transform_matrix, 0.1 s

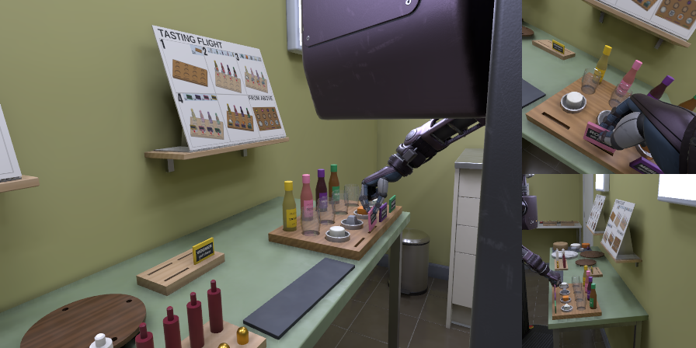R 440 -372 929, -13 28 -95, 90 43 0, 0, tips 13 32 105, 20 45 105, 6 45 105, -9 36 47, -18 35 43. Base. Camera -141 263 1178, 86 -47 -18, -49 -87 -4
matrix: -0.408 0.903 -0.134 0.440 0.858 0.430 0.282 -0.372 0.312 0.000 -0.950 0.929; gripper: 0.000; thumb: 0.013 0.032 0.105; index: 0.020 0.045 0.105; middle: 0.006 0.045 0.105; ring: -0.009 0.036 0.047; little: -0.018 0.035 0.043
base: 0.000 0.000 0.000

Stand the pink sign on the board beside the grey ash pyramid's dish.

matrix: -0.388 0.919 -0.073 0.441 0.873 0.392 0.291 -0.373 0.296 0.050 -0.954 0.928; thumb: 0.014 0.050 0.098; index: 0.017 0.035 0.102; middle: 0.005 0.036 0.101; ring: -0.009 0.035 0.047
